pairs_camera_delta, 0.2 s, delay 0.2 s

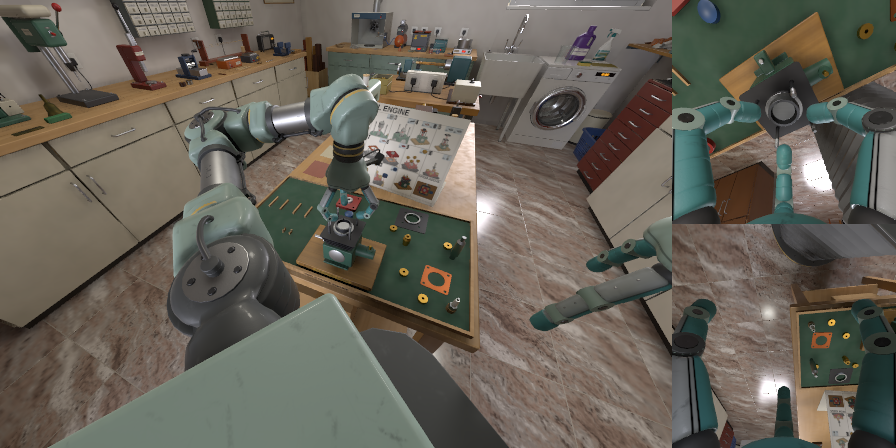R 309 103 245, 0 71 70, -52 -60 61, 142, tips 0 -82 147, 71 41 147, -71 41 147. L 25 -27 543, 1 72 70, 92 27 -29, 52, tips 0 34 135, 30 -17 135, -30 -17 135. Base. Head 59 45. Camera 538, 0 -71 -70

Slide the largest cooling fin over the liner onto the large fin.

R: position x=+1 y=+0 z=+0 | L: position x=+72 y=-36 z=+26 rotation rx=+0.3 ry=+0.0 rz=+0.1 grip=+2 thumb thumb_x=+0 thumb_y=+1 thumb_z=+1 index index_x=+0 index_y=+0 index_z=+1 middle middle_x=-1 middle_y=-1 middle_z=+2 | base forward=+0 left=+0 turn_left=+0.0
